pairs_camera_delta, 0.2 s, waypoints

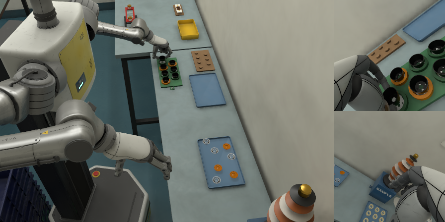R -64 147 812, 8 70 71, 100 -7 -4, 104, tips 9 -10 133, 25 112 135, 7 113 135, -11 113 131. L -25 -299 1820, 7 70 71, -99 14 -3, 19, tips 16 -26 122, 18 -73 123, 7 -49 67, -11 -47 60. Base. Camera 1920, -3 -70 -71

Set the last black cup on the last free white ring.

R: position x=+0 y=+0 z=+0 | L: position x=+1 y=+6 z=+6 grip=-15 thumb thumb_x=+0 thumb_y=-6 thumb_z=-1 index index_x=+1 index_y=+6 index_z=-2 middle middle_x=+0 middle_y=+0 middle_z=+1 ring ring_x=+0 ring_y=+0 ring_z=+0 | base forward=+0 left=+0 turn_left=+0.0
